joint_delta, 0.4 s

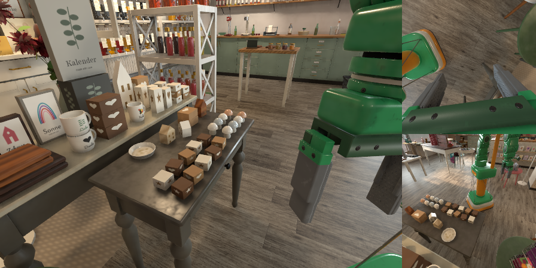R joints -85 6 -3 29 14 14 85, 62 521 946, -6 8 -99, 15 99 7, 94. Camera -47 718 1125, 84 -24 -48, -29 -96 -3

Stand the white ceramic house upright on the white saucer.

R547505498498474498462500
